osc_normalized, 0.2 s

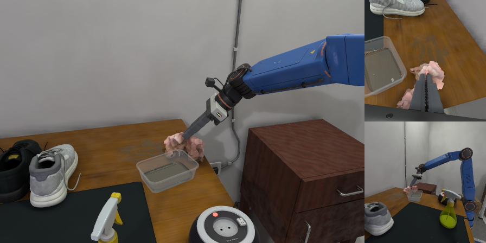R 523 -723 82, 63 -22 -74, -34 -94 -1, 3. Camera 772 84 562, -25 -86 -45, -96 27 1

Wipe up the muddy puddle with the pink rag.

[0.064, -0.060, -0.237, 0.000, 0.000, 0.000, 0.92]
